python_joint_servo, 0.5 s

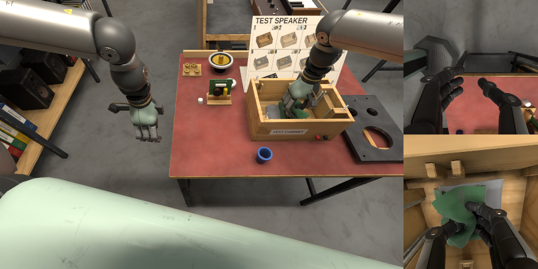R joints 103 21 -124 67 -71 25 32, 630 -220 872, -8 -1 -100, -23 97 1, 5, tips 0 -16 146, 23 0 145, 0 8 148, -23 0 146. L joints 120 51 -124 133 -71 7 -4, 399 248 910, 0 1 -100, 99 16 0, 27, tips 0 23 145, 23 -21 147, 0 -22 147, -23 -21 147. Torso joints 692. Base. Camera 123 17 1404, 52 12 -85, 23 -97 0
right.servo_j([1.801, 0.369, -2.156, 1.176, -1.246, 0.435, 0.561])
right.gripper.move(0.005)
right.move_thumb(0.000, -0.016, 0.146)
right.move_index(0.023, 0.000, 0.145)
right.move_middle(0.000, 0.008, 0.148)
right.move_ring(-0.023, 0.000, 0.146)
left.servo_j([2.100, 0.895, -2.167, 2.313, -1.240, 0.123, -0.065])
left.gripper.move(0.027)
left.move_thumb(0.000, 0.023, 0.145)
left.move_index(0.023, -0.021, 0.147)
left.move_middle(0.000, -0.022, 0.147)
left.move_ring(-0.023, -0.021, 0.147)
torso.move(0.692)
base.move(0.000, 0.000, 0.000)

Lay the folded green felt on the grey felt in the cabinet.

right.servo_j([1.790, 0.370, -2.159, 1.169, -1.238, 0.431, 0.557])
right.gripper.move(0.000)
right.move_thumb(0.000, 0.004, 0.137)
right.move_index(0.023, -0.005, 0.142)
right.move_middle(0.000, -0.007, 0.142)
right.move_ring(-0.023, -0.007, 0.142)
left.servo_j([2.099, 0.895, -2.167, 2.311, -1.240, 0.124, -0.066])
left.move_index(0.023, -0.020, 0.147)
left.move_middle(0.000, -0.022, 0.146)
left.move_ring(-0.023, -0.021, 0.146)
